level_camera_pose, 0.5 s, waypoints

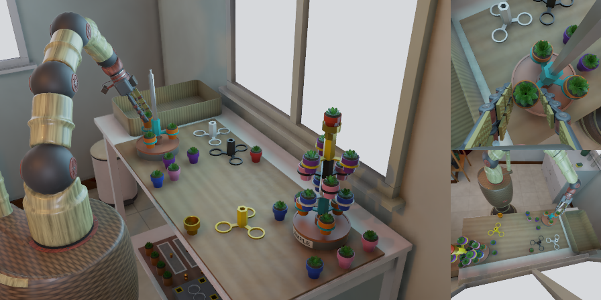R -339 837 1739, 44 90 3, 7 -1 -100, 46. Base. Camera 992, -1 50 87, 100 2 0
R415709685544590503507499400046 B500500500

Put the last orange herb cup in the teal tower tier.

R415718685544590502507499400063
